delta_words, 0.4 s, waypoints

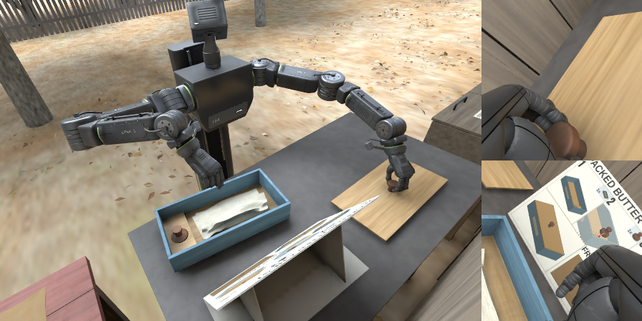R -117 509 522, 0 100 0, 83 0 -55, 17, tips 13 19 105, 13 59 105, 6 36 62, -8 33 55, -18 33 50. L 480 674 632, 0 100 0, -27 0 96, 19, tips 13 -23 104, 20 -56 105, 5 -53 104, -8 -36 47, -18 -35 43. Base. Camera 1510, -5 63 77, 100 8 0

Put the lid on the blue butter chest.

R right 0 tipaway 0 close 1t500500499i500500500m500500500r500500500l500500500 L left 32 up 46 away 21 tipaway 0 close 15t502485496i499509498m500505498r500500500l500500500 B499500500
